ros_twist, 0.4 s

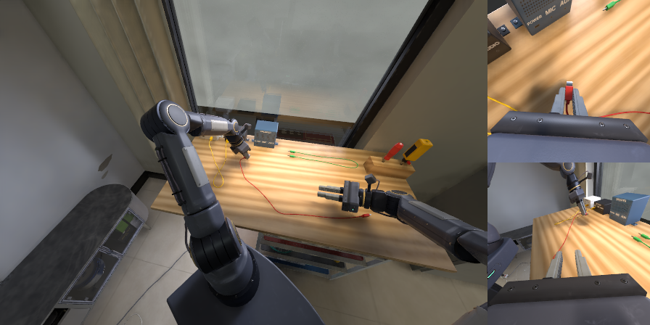R 487 98 147, -32 88 -34, 95 31 -8, 24. L 453 493 78, 35 -13 -93, -12 -99 10, 14. Base. Camera 27 59 703, 46 49 -74, 73 -69 0

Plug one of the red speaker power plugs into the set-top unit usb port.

right_twist: {linear: {x: 0.005, y: -0.011, z: 0.003}, angular: {x: 0.04, y: -0.14, z: 0.05}}
right_gripper: {position: 0.024}
left_twist: {linear: {x: 0.026, y: 0.220, z: -0.049}, angular: {x: 0.18, y: -0.03, z: 1.08}}
left_gripper: {position: 0.000}
cmd_vel: {linear: {x: 0.000, y: 0.000}, angular: {z: 0.000}}
